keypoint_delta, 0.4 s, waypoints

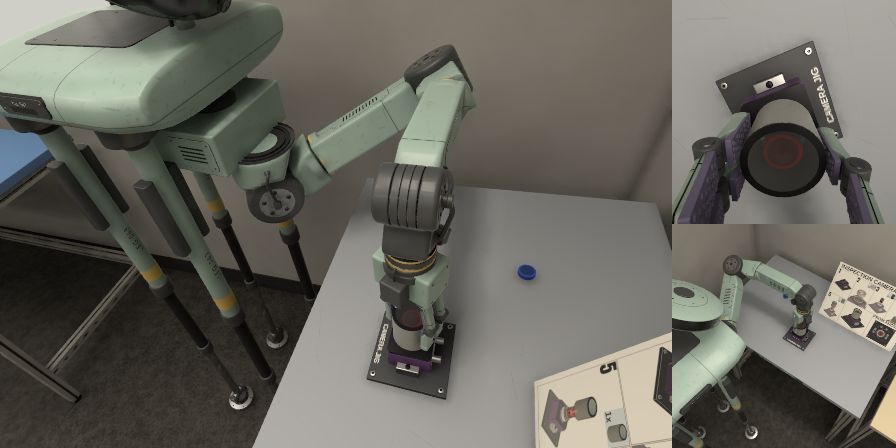R 39 526 330, 0 100 1, -76 -1 65, 55. Base. Camera 624, -10 68 72, 99 14 0

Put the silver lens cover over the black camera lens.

R500505500493501506506501495 B500500500
